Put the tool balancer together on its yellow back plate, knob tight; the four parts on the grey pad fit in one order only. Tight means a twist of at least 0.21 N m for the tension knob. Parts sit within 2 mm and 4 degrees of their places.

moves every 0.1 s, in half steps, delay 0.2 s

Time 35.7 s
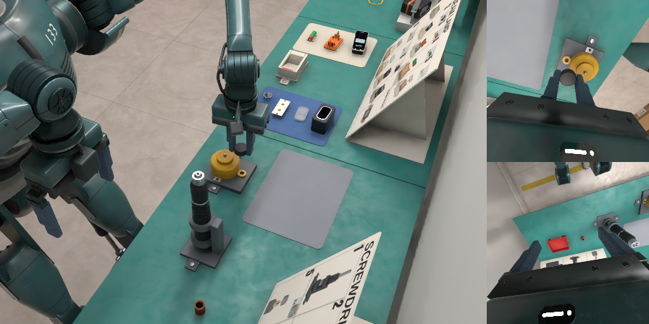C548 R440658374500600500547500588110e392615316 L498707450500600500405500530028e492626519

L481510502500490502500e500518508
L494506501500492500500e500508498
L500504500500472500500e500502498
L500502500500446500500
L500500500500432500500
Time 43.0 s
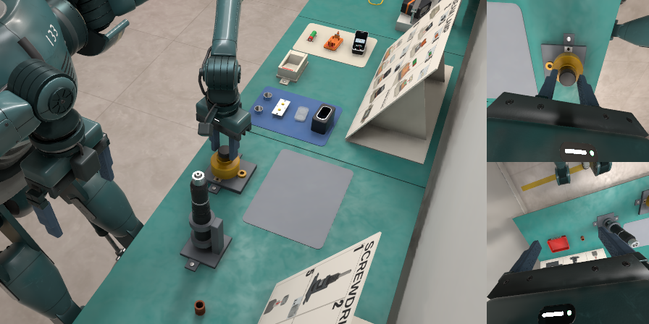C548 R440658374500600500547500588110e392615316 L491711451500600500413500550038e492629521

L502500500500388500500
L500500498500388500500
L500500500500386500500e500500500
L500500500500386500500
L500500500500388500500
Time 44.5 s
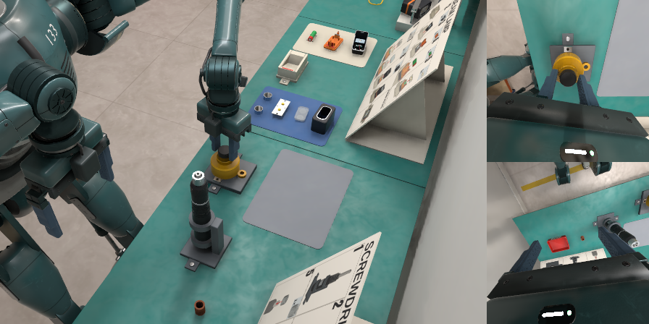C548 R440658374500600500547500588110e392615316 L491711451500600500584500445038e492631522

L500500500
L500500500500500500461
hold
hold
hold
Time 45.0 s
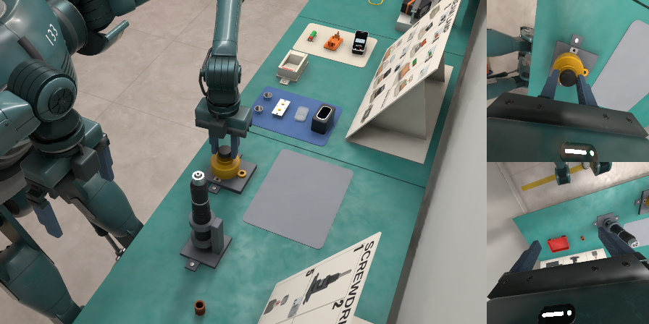C548 R440658374500600500547500588110e392615316 L491711451500600500594500467030e492631522

hold
hold
L498500500500546500500
L498500500500592500500
L498500500500612500500e500494498
L498500500500612500500
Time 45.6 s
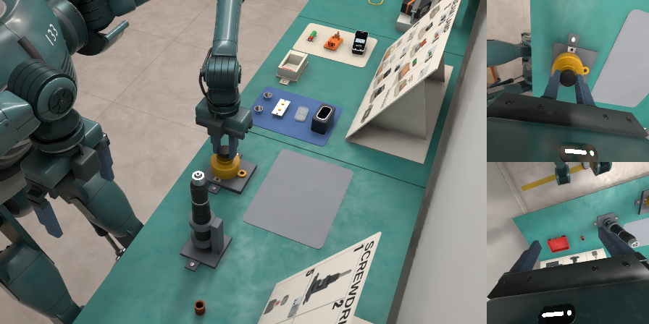C548 R440658374500600500547500588110e392615316 L491711451500600500585500447028e492631522

L498500500500614500500
L498500500500614500500
L498500500500614500500e500494498
L498500500500610500500
L498500500500612500500
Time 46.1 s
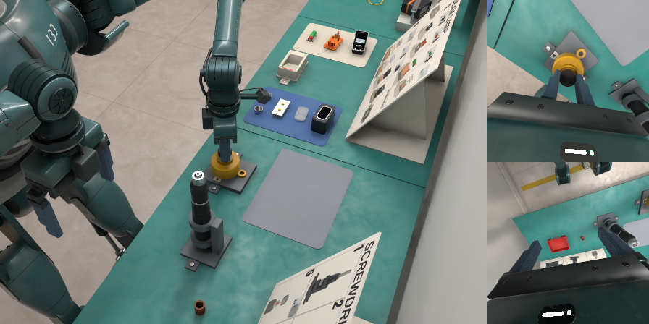C548 R440658374500600500547500588110e392615316 L491711451500600500497500400028e492631521

L498500500500612500500e500496498
L500500500500612500500
L500500500500612500500
L500500500500610500500e500498498
L500500500500610500500
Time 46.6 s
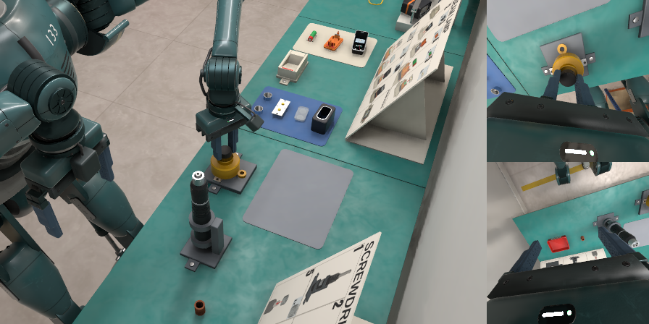C548 R440658373500600500547500588110e392615316 L491711451500600500413500451028e492630521

L500500500500612500500
L500500500500612500500e500496500
L500500500500614500500
L500500500500614500500
L500500500500612500500e500496500
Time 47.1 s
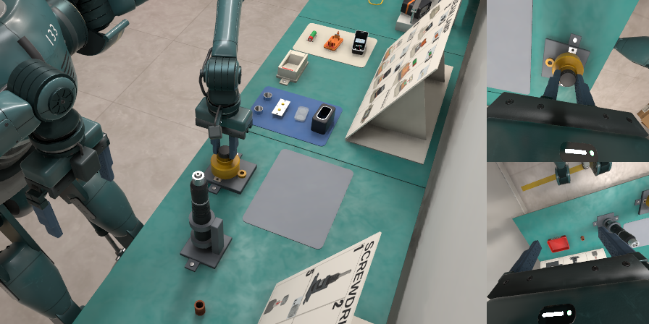C548 R440658374500600500547500588110e392615316 L491711451500600500413500549028e492630521

L500500500500612500500
L500500500500612500500
L500500500500612500500e500496502
L500500500500612500500
L500500500500612500500
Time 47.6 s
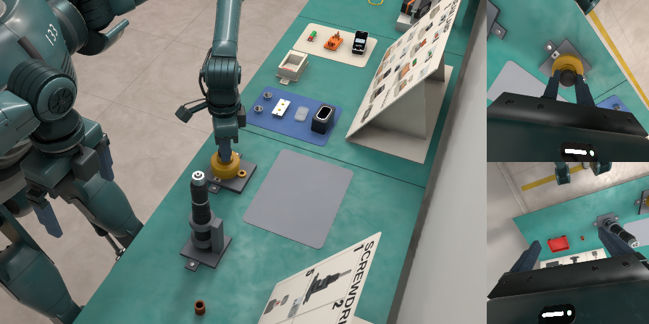C548 R440658374500600500547500588110e392615316 L491711451500600500497500600028e492629520

L500500500500610500500e500496502
L500500500500612500500
L500502500500612500500
L500502500500606500510e500496498
L500500500500568500500
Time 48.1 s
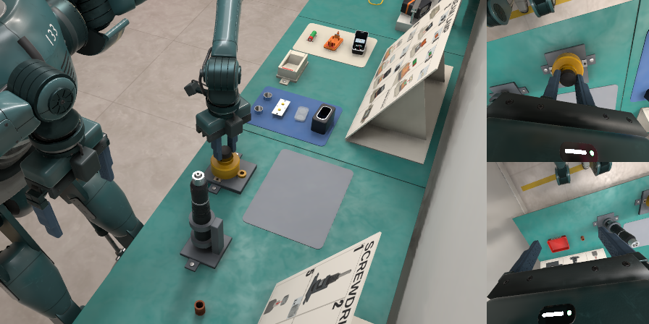C548 R440658373500600500547500588110e392615316 L491711451500600500584500554028e492629520

hold
L500500500
hold
hold
L500500500500454500500
L500500500500408500500
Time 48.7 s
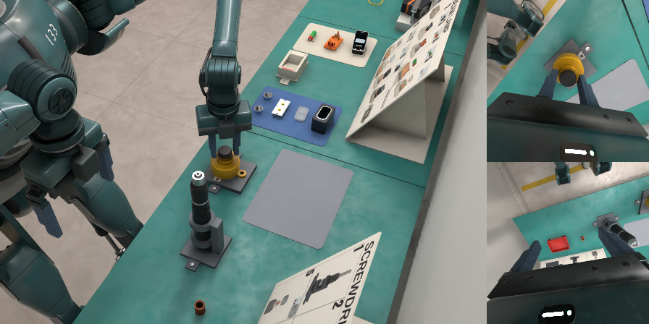C548 R440658374500600500547500588110e392615316 L491711451500600500599500517038e492628520

L500500500500390500500e500500500
L500500500500390500500
L500500500500390500500
L500500500500388500500e500500500
L500500500500388500500
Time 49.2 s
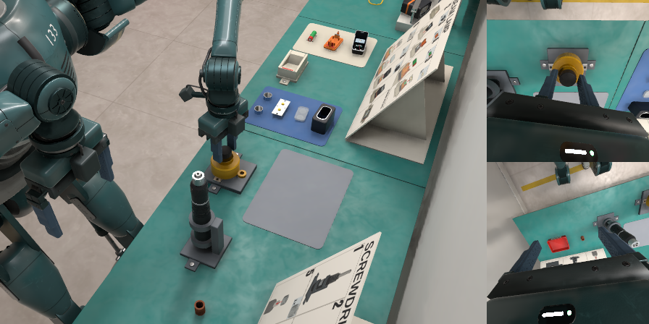C548 R440658373500600500547500588110e392615316 L491711451500600500554500584038e492629520

L500498500500388500500
L500500500500388500500e500500500
L500500500500388500500
L500500500498390500500
L500500500498388500500e499502504
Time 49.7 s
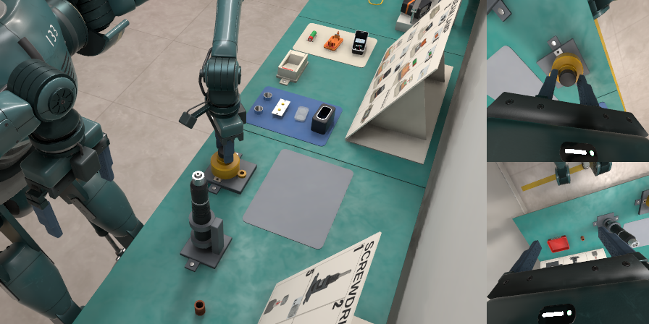C548 R440658374500600500547500588110e392615316 L491711451500600500455500589038e492629520

L500500500500388500500
L500500500500388500500
L500500500500388500500e500500500
L500500500500388500500
L500500500500388500500
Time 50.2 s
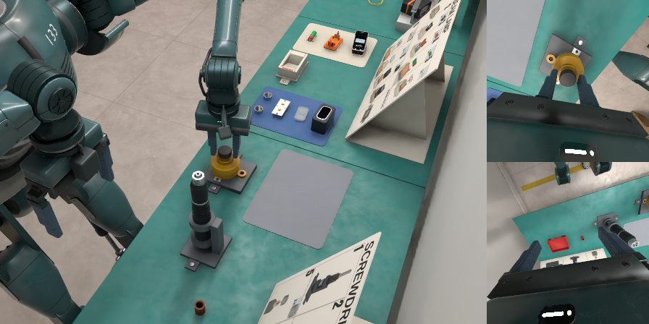C548 R440658373500600500547500588110e392615316 L491711451500600500400500507038e492630521

L500500500500388500500e500500502
L500500500500388500500
L500500500500388500500
L500500500500388500500e500500500
L500500500500388500500
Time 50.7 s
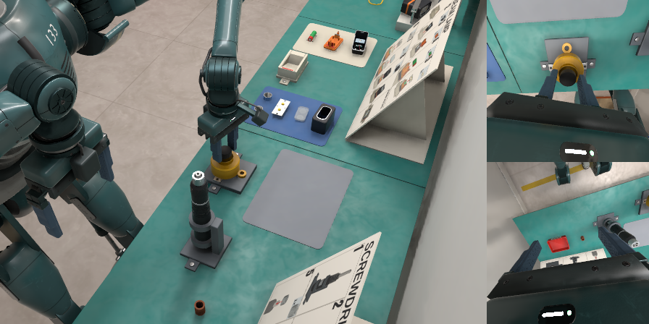C548 R440658373500600500547500588110e392615316 L491711451500600500442500418038e492630521

L500498500500388500500
L500500500500390500500e500500500
L500500500500390500500
L500500500500388500500
L500500500500388500500e500502500
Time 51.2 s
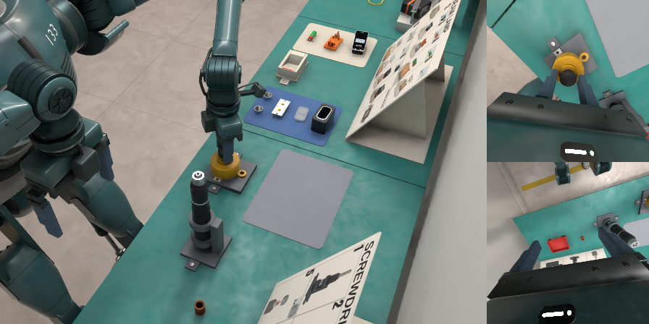C548 R440658374500600500547500588110e392615316 L491711451500600500540500408038e492631521

L500500500500396500500
L500500500500434500500
L500500500
hold
L500500500500500500461
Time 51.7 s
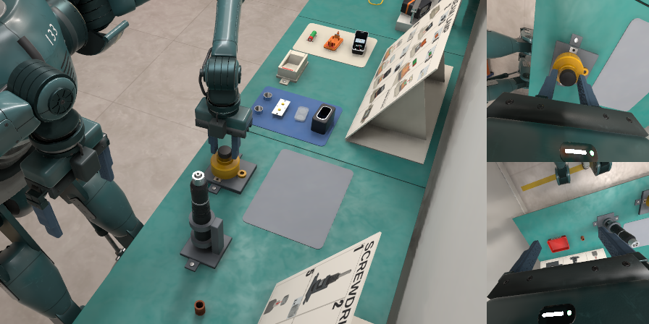C548 R440658374500600500547500588110e392615316 L491711451500600500594500466038e492631522

hold
hold
hold
hold
hold
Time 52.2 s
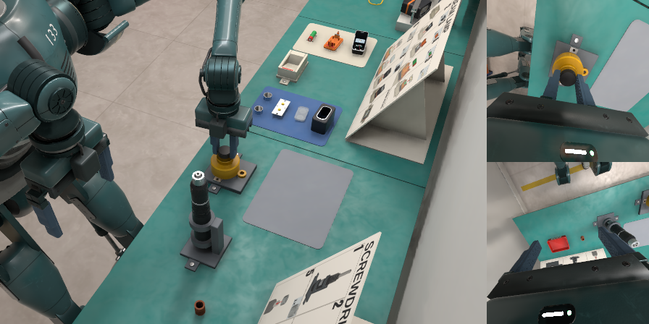C548 R440658374500600500547500588110e392615316 L491711451500600500594500466029e492632522

L500500500500546500500
L500500500500592500500e500492498
L500500500500610500500
L500500500500612500500
L500500500500612500500
L500500500500612500500e500494498
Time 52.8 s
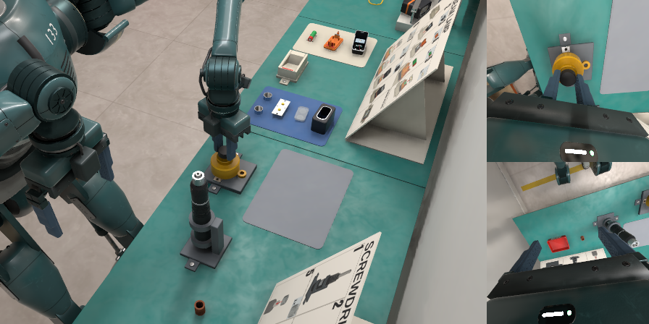C548 R440658374500600500547500588110e392615316 L491711451500600500564500423029e492631521

L500500500500612500500
L500500500500612500500
L500500500500612500500
L500500500500612500500e500494500
L500500500500612500500
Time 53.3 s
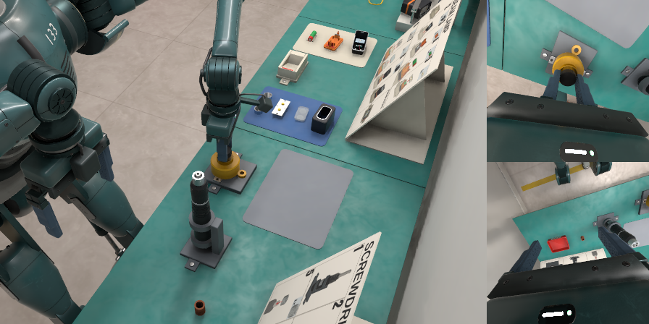C548 R440658374500600500547500588110e392615316 L491711451500600500467500406029e492630521

L500500500500612498500
L500500500500612500500e500496500
L500500500500612500500
L500500500500612500500
L500500500500612500500e500496498
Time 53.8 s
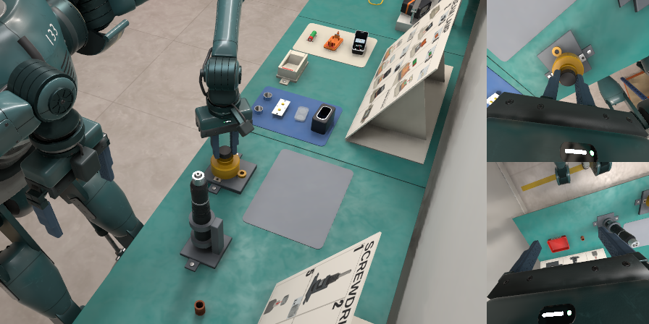C548 R440658374500600500547500588110e392615316 L491711451500600500401500489029e492630521

L500500500500612500500
L500500500500614500500
L500500500500612500500e500496500
L500500500500612500500
L500500500500612500500
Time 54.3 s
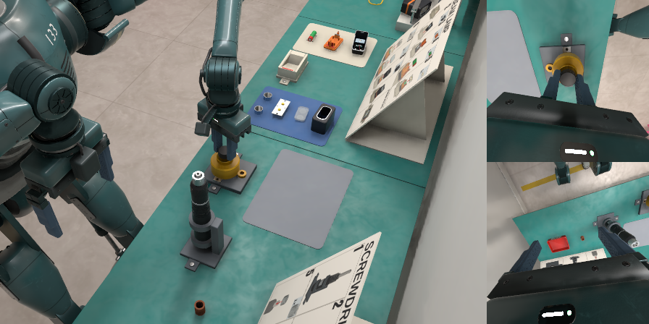C548 R440658374500600500547500588110e392615316 L491711451500600500432500574029e492630521

L500500500500610500500e500496502
L500500500500612500500
L500500500500614500500
L500500500500614500500e500496500
L500500500500612500500
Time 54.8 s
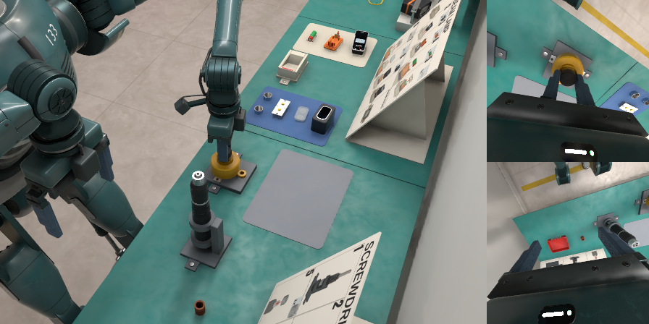C548 R440658373500600500547500588110e392615316 L491711451500600500538500593029e492629520

L500500500500612500500
L500500500500604500510e500498502
L500500500500566500509
L500500500500524500500
L500500500500504500500
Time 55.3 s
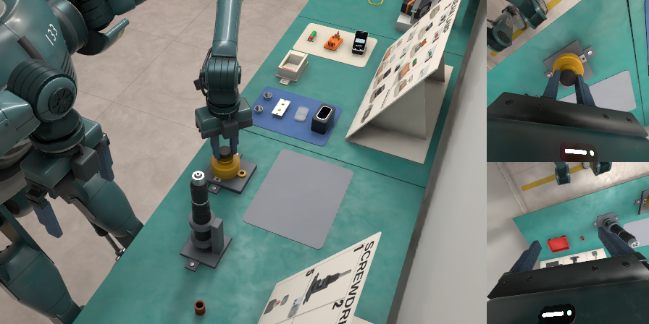C548 R440658374500600500547500588110e392615316 L491711451500600500596500527030e492628520

hold
hold
L500502500500454500500
L500502500500408500500e500500500
L500500500500388500500
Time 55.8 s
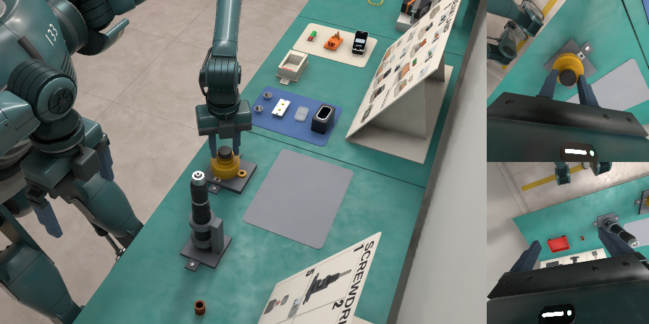C548 R440658374500600500547500588110e392615316 L491711451500600500598500520038e492628520

L500498500500388500500
L500500500500388500500e500500500
L500500500500388500500
L500500500500388500500
L500500500500388500500e500500500
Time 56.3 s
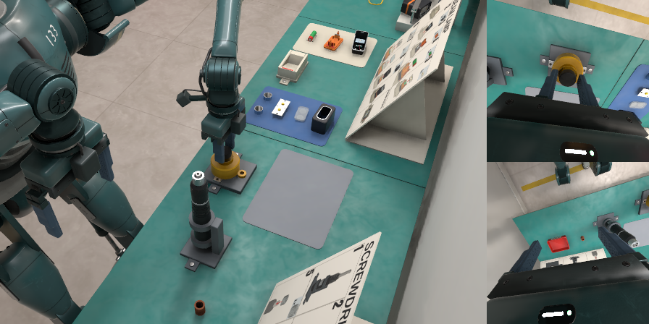C548 R440658374500600500547500588110e392615316 L491712451500600500535500593038e492629520

L500500500498388500500
L500500500498388500500
L500500500500390500500e500500498
L500500500500388500500
L500500500500388500500
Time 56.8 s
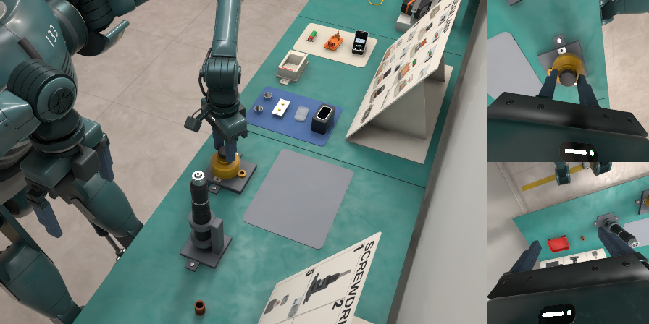C548 R440658374500600500547500588110e392615316 L491711451500600500430500571038e492629521

L500500502500388500500e500502500
L500500500500388500500
L500500498500390500500
L500500500500388500500e500500500
L500500500500388500500
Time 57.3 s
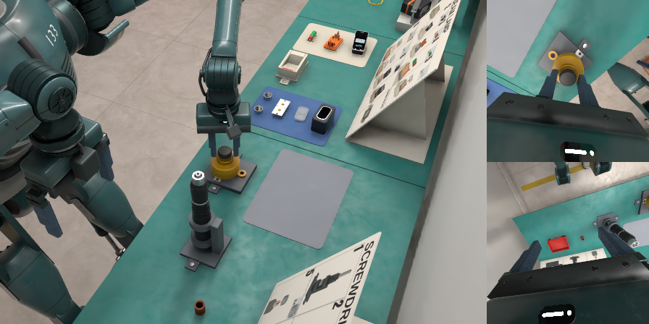C548 R440658374500600500547500588110e392615316 L491711451500600500401500487038e492630521

L498500500500388500500
L500500500500388500500e500502500
L500500500500386500500
L500500500500388500500
L500502500500388500500e500500500
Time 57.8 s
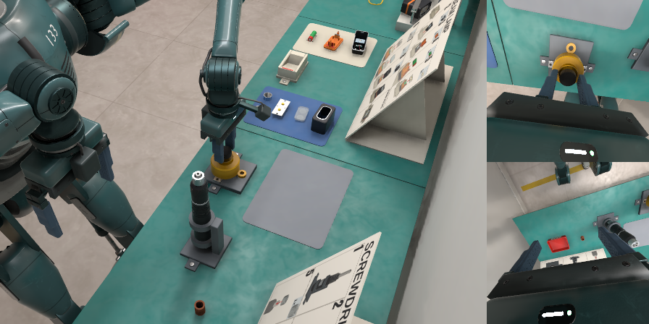C548 R440658374500600500547500588110e392615316 L491711451500600500460500408038e492631521

L500500500500388500500
L500498500500390500500
L500500500500388500500e500502500
L500500500500388500500
L500500500500396500500
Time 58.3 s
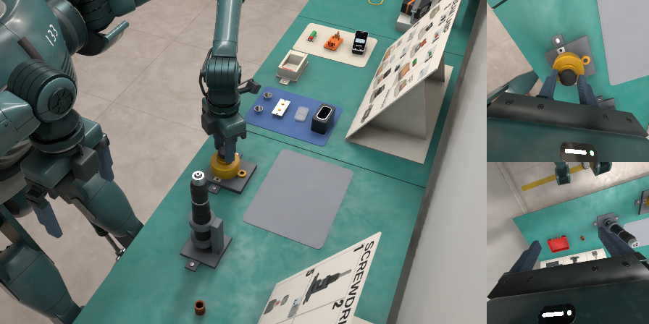C548 R440658374500600500547500588110e392615316 L491711451500600500558500419038e492631521

L500500500500434500500
hold
hold
L500500500500500500462
hold
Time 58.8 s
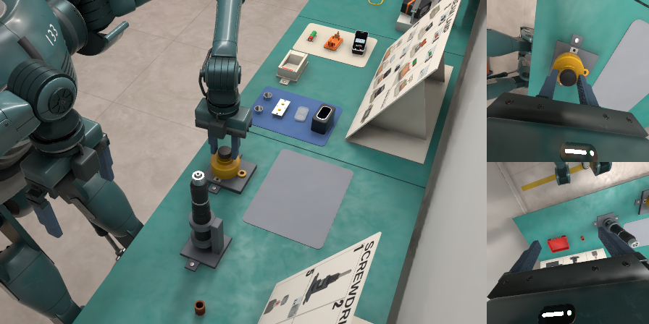C548 R440658374500600500547500588110e392615316 L491711451500600500594500466038e492632522

hold
hold
hold
hold
L500500500500546500500e500492498
L500500500500592500500
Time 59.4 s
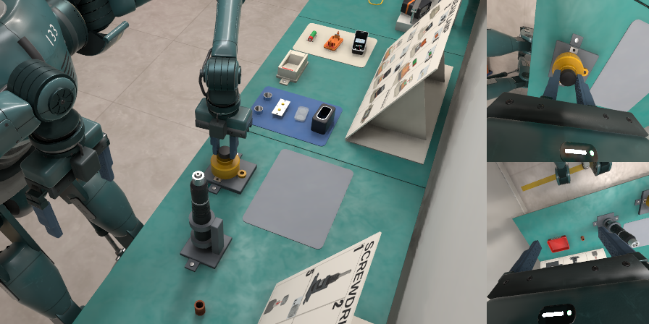C548 R440658374500600500547500588110e392615316 L491711451500600500594500466029e492632522

L500500500500612500500
L500500500500612500500e500496498
L500500500500612500500
L500500500500610500500
L500500500500610500500e500498498
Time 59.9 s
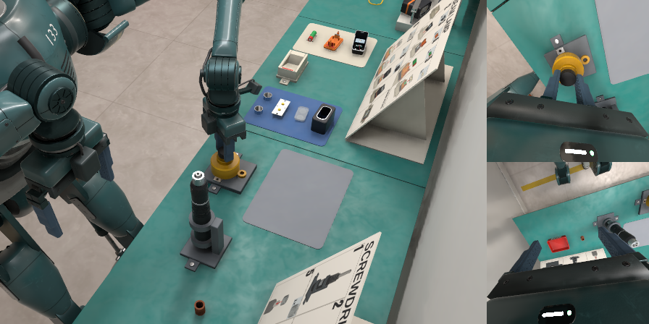C548 R440658374500600500547500588110e392615316 L491711451500600500537500407029e492631521

L500500500500614498500
L500500500500612498500
L500500500500612500500e500494498
L500500500500612500500
L500500500500614500500
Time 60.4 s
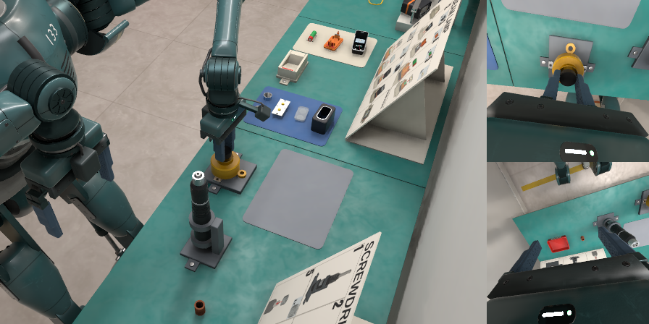C548 R440658374500600500547500588110e392615316 L491711451500600500441500420029e492631521

L500500500500612500500
L500500500500610500500e500494498
L500502500500610500500
L500502500500610500500
L500502500500612498500e500496500
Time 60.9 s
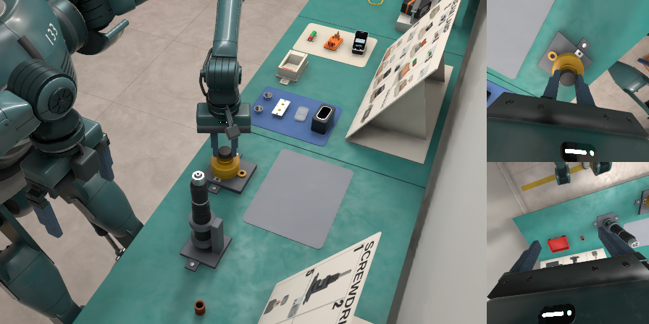C548 R440658374500600500547500588110e392615316 L491712451500600500401500510029e492630521

L500502500500612498500
L500502500500612500500
L498502500500610500500e500496498
L498502500500612500500
L498502500500614500500
